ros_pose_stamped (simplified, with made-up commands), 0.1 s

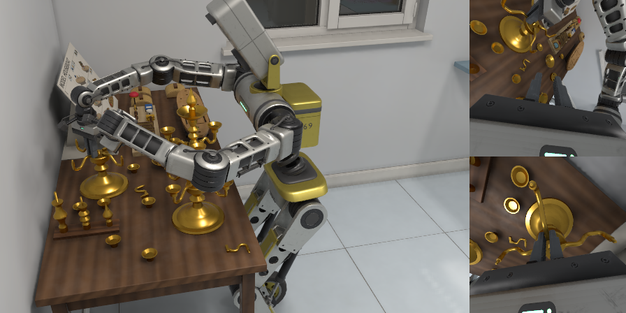R 608 -156 933, 1 0 -100, 67 -74 0, 9. L 493 39 1075, -12 -79 -61, -66 -39 64, 24. Base. Camera 484 1371 1743, -21 -84 -50, -97 25 -1
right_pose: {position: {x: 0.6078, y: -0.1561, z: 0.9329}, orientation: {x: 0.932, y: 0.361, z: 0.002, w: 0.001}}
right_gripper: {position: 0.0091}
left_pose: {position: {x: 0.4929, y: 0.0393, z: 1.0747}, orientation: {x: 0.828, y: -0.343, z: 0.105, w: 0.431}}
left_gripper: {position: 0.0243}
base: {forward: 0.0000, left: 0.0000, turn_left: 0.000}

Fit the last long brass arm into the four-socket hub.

right_pose: {position: {x: 0.6077, y: -0.1561, z: 0.9320}, orientation: {x: 0.932, y: 0.361, z: 0.002, w: 0.000}}
right_gripper: {position: 0.0221}
left_pose: {position: {x: 0.4931, y: 0.0392, z: 1.0746}, orientation: {x: 0.828, y: -0.343, z: 0.105, w: 0.432}}
